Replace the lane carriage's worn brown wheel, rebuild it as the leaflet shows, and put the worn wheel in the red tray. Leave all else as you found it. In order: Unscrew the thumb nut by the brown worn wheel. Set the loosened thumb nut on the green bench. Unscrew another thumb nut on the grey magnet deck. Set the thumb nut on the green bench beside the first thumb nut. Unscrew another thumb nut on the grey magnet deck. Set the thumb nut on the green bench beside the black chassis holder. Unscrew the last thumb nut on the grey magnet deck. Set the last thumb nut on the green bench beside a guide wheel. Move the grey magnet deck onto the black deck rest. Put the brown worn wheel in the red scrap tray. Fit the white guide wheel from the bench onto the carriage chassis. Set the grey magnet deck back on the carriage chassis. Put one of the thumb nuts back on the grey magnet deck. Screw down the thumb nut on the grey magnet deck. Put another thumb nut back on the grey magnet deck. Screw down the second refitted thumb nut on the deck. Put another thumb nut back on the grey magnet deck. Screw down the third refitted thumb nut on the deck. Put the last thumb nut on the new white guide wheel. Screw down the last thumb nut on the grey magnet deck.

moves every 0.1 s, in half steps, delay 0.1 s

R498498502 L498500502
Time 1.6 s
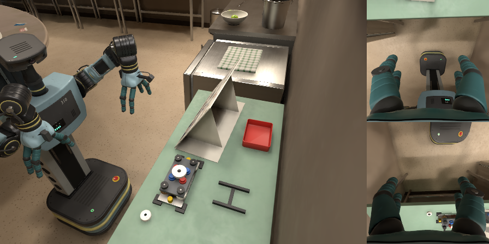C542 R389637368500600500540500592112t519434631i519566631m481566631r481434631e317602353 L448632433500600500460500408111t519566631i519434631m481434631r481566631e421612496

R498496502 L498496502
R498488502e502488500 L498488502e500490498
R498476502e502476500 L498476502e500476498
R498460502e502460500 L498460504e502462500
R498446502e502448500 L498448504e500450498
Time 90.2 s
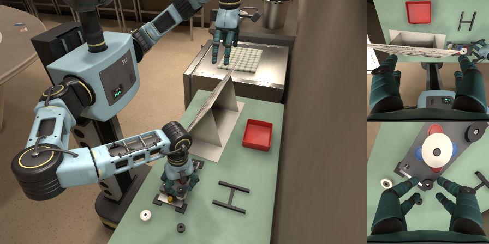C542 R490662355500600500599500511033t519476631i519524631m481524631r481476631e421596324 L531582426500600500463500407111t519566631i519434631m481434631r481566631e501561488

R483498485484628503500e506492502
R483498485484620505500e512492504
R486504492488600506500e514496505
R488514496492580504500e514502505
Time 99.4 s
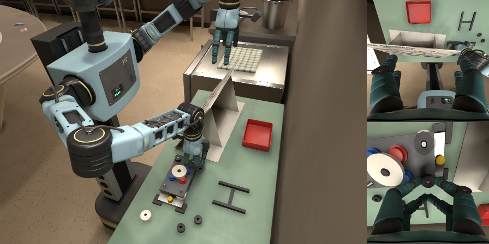C542 R506667382510599497528500596018t519484631i519518631m481505627r481495627e444594335 L530582426500600500463500407111t519566631i519434631m481434631r481566631e501561488

R495498524500356500500t500523489m500481488r500519488
R493498524500356500500t500522490i500468483m500481489r500519489
R489496522500356500500m500482489r500518489
R485496519500356500500e498508498
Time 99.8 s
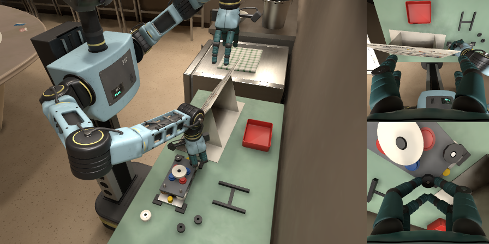C542 R505667385509599504454500589018t519483631i519518631m481505627r481494627e443595334 L531582426500600500463500407111t519566631i519434631m481434631r481566631e501561488

R481498517500356500500i500469483e500504500
R480498513500356500500
R478498509500356500500
R478498507500362500500
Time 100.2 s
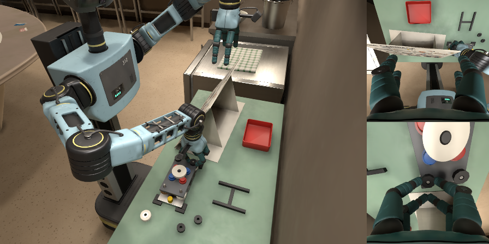C542 R503667387504599510406500533018t519483631i519518631m481505627r481494627e443596334 L531582426500600500463500407111t519566631i519434631m481434631r481566631e501561488

R482498503500398500500t500521491i500469484m500483490
R488498504500438500500
hold
hold
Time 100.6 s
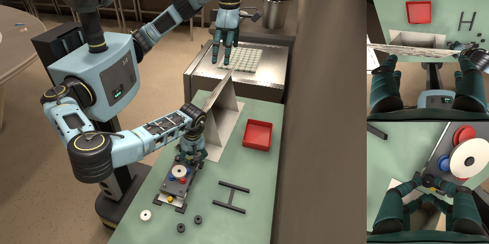C542 R501667388498599510402500481018t519483631i519518631m481505627r481494627e443598334 L531582426500600500463500407111t519566631i519434631m481434631r481566631e501561488

Ri500470484r500517490
hold
Rt499516494i500477490m500487493r500513493
R496496502t500505498i500492497m500496498r500505498
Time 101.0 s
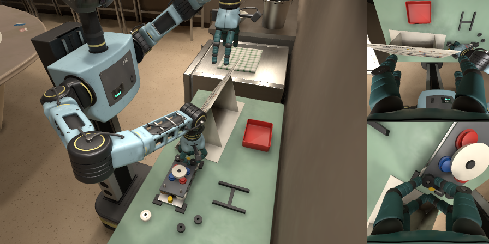C542 R501667388498599510402500478019t519483631i519518631m481505627r481494627e443598334 L531582426500600500463500407111t519566631i519434631m481434631r481566631e501561488

Rt500499500i500501500m500501500r500499500
R496494502t500497500i500503500m500503500r500497500
R498492502500506500500t500496500i500505500m500505500r500495500e502488502
R502480502500530500500t499493500i500508500m500513502r500488502e504484504
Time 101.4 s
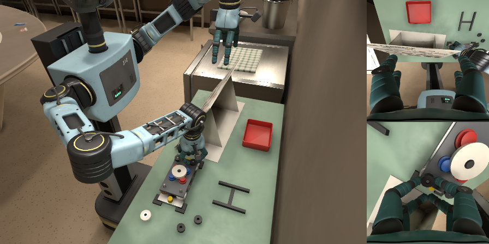C542 R500667388498599510402500479025t519479631i519521631m481508627r481491628e443597334 L531582426500600500463500407111t519566631i519434631m481434631r481566631e501561488

R508470502500562500500i500504500m500514503r500487503
R514472501500602500500t499497500m500512503r500488503
R516480499500632500500m500508502r500492502
R518490495500652500500t500501500r500495501e500486502
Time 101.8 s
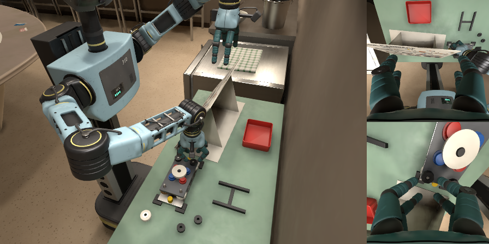C542 R502663388503599510402500521035t518474631i519525631m481521630r481479631e443595334 L531582426500600500463500407111t519566631i519434631m481434631r481566631e501561488

R516496489500660500500m500503501e502482504
R515498485500664500500
R511498482500666500500
R509498480500666500500
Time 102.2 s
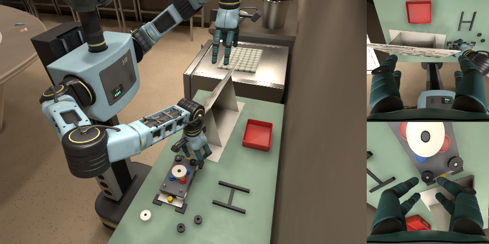C542 R505662386509599505452500588034t518475631i519525631m481524631r481476631e443593334 L531582426500600500463500407111t519566631i519434631m481434631r481566631e501561488

R503500480500664498500e506490506
R499506480500652498500e506490506
R495512482500634498500e508496506
R495520486500604498500e508500506
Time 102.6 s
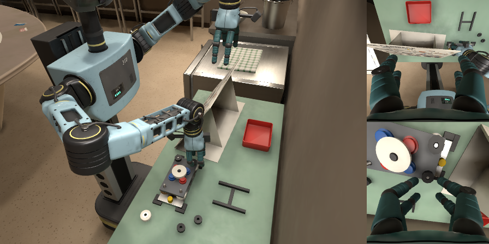C542 R506663382510599496531500595034t518475631i519525631m481524631r481476631e444591335 L531582426500600500463500407111t519566631i519434631m481434631r481566631e501561488

R494526490500576500500
R496524496500546500500
hold
R498506500500510500500
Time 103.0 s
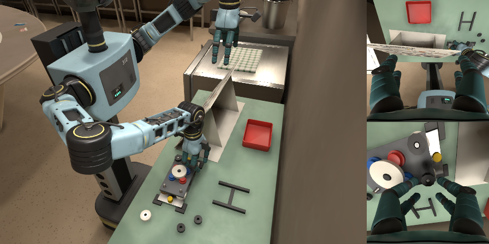C542 R505667381508599493561500579034t518475631i519525631m481524631r481476631e445592336 L531582426500600500463500407111t519566631i519434631m481434631r481566631e501561488

hold
hold
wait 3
Rt500510500i500489500m500495500r500510500
hold
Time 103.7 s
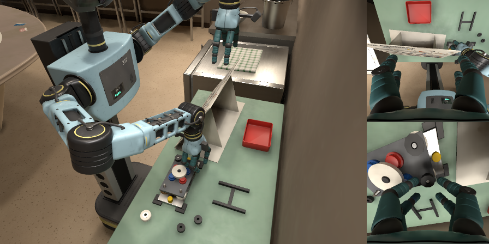C542 R505667381508599493562500579030t518477631i519524631m481524631r481477631e445592336 L531582426500600500463500407111t519566631i519434631m481434631r481566631e501561488

Rt500505500i500495500m500495500r500505500
R498498502t500500499m500495500r500504500
R498498502500496500500i500500499m500495500
R498498504500490500500t500503500i500496499m500499500r500501500
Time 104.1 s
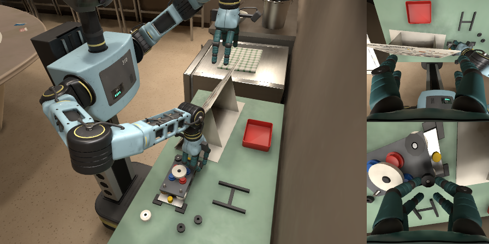C542 R505667381508599493562500579023t518481631i519520632m481517631r481485631e445592336 L531582426500600500463500407111t519566631i519434631m481434631r481566631e501561488

R500498504500478500500t500515495i500478491m500481492r500519492
R502498506500464500500t500527487i500461478m500466479r500534478
R502498510500444500500t500532482i500455469m500461471r500539470
R502498512500424500500t500527485i500459474m500474481r500526480
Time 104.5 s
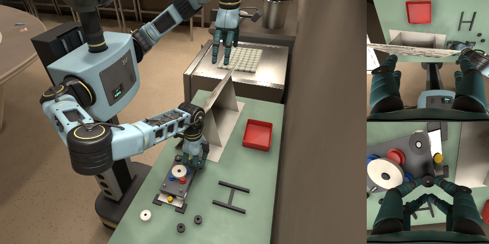C542 R505667381509599495548500588018t519484630i519518631m481506627r481496626e444593336 L531582426500600500463500407111t519566631i519434631m481434631r481566631e501561488

R501498516500398500500t500525487i500462477m500477485r500523484e496504496
R499498520500374500500t500523488i500464479m500479486r500521486e496504496
R497498522500360500500t500522489i500465480m500480487r500520487e496506496
R493498524500352500500t500522490i500466481m500481488r500519488e496508496
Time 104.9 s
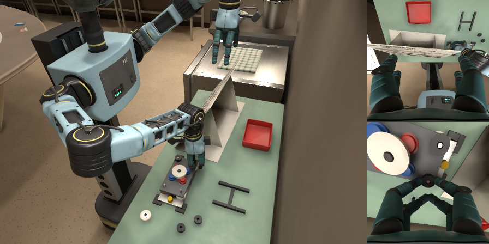C542 R506667384510599501491500600018t519483630i519518631m481506627r481496626e444593335 L531582426500600500463500407111t519566631i519434631m481434631r481566631e501561488

R487498522500348500500t500522490e496510496
R483498519500346500500i500467482m500481489e502510500
R481498517500346500500t500521490m500482489r500518488e502510500
R478498513500346500500e502510500
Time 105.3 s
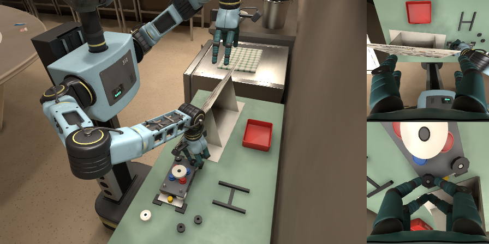C542 R504667387506599508422500562018t519483630i519518631m481506627r481496627e443595335 L531582426500600500463500407111t519566631i519434631m481434631r481566631e501561488

R476498509500346500500e502512500
R476498505500354500500e504510502
R480498501500392500500e506506504
R488498500500436500500
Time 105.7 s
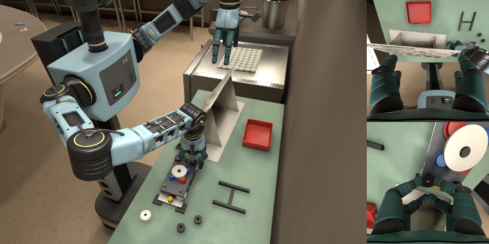C542 R501667388499599510400500491018t519483630i519518631m481506627r481496627e444596335 L531582426500600500463500407111t519566631i519434631m481434631r481566631e501561488

R492498500
hold
hold
hold
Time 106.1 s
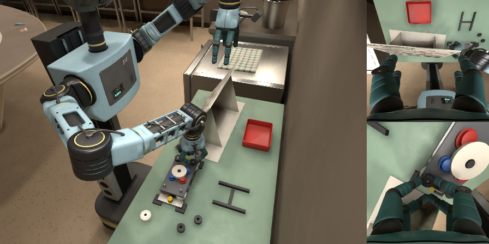C542 R501667388498599510402500478018t519483630i519518631m481506627r481496627e444596335 L531582426500600500463500407111t519566631i519434631m481434631r481566631e501561488

Rt500516493i500474488m500486492r500514492
R496496500t500506498i500491497m500495498r500505498
Rt500499500i500501500m500501500r500499500
R498492500500506500500t500497500i500503500m500503500r500497500
R502482502500526500500t500496500i500505500m500505500r500495500
R506472502500552500500t500494500i500507500m500511502r500487502
R510474500500582500500t500494500i500504500m500513503r500485503
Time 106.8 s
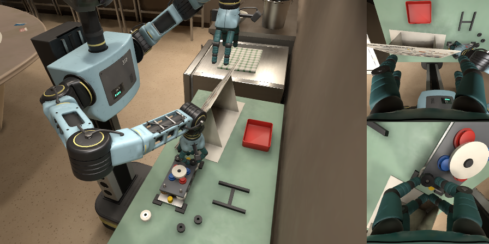C542 R501666388498599511401500485027t519479631i519521631m481510627r481492627e443595334 L531582426500600500463500407111t519566631i519434631m481434631r481566631e501561488

R514480499500606500500t500498500m500511503r500487503e500484502
R516488497500624500500m500508502r500491502
R516492495500632500500
R514496493500638500500r500497501
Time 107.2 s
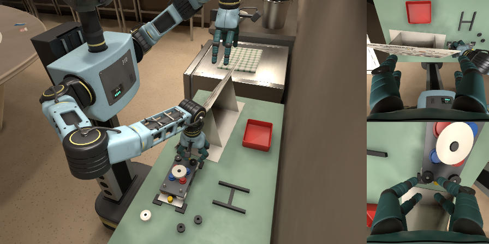C542 R503663387504599510408500538033t519475631i519524631m481522631r481478630e443593334 L531582426500600500463500407111t519566631i519434631m481434631r481566631e501561488

R512496488500640500500e502488504
R511498484500648500500e502484504
R507500480500652500500e504484506
R503506480500648500500e506490506
